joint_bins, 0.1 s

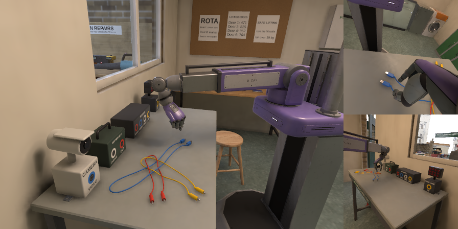R joints 1 86 138 10 -112 -124, 579 -7 102, -5 -34 -94, -64 73 -23, 8, tips 15 28 122, 15 66 123, 6 36 87, -9 31 78, -18 32 70. Torso joints 674. Base. Camera 732 864 514, -13 -92 -37, -99 13 3

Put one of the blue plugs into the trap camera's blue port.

126 128 130 129 129 130 21 128 128 128 128 128 128 128 128 128 128 128 128 128 128 128 128 128 128 128
